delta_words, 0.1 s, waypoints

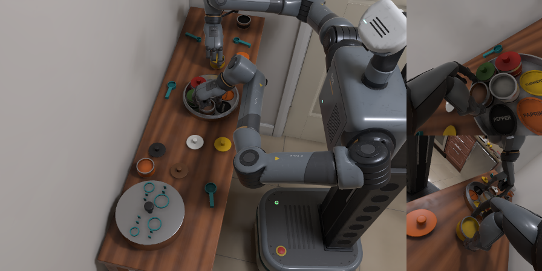R 54 1164 1149, -1 100 1, -2 1 -100, 36, tips 17 10 123, 27 81 125, 6 43 75, -13 40 67. L 14 1158 913, -1 100 -1, 100 1 6, 39, tips 17 -7 124, 27 -80 125, 6 -45 64, -14 -43 57. Base. Camera 1209, 0 83 56, 100 0 0

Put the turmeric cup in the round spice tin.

R down 1 tipaway 0 close 1t500501500i500498501m500500498r500500500 L up 20 open 11t500508500i501489500m500500505r500502505 B500500500
